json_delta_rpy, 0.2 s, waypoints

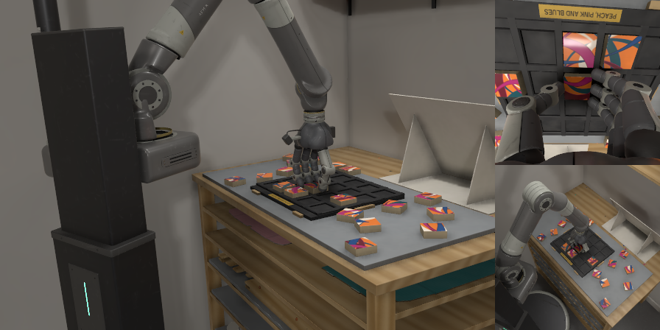R 482 -207 52, 1 2 -100, 44 90 2, 46, tips 0 -35 176, 30 32 178, 0 34 178, -30 33 178. Base. Camera -777 -997 482, 75 62 -24, 62 -78 -6

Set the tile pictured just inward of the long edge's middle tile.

{"arm": {"position": {"x": 0.1, "y": -0.1, "z": -0.3}, "rotation": {"roll": -0.2, "pitch": 0.4, "yaw": 0.0}, "grip": 0.28, "thumb": {"thumb_x": 0.0, "thumb_y": 0.0, "thumb_z": -1.0}, "index": {"index_x": 0.0, "index_y": -1.0, "index_z": 0.0}, "middle": {"middle_x": 0.0, "middle_y": -1.0, "middle_z": 0.0}, "ring": {"ring_x": 0.0, "ring_y": -2.0, "ring_z": -0.5}}, "base": {"forward": 0.6, "left": 0.0, "turn_left": 0.0}}
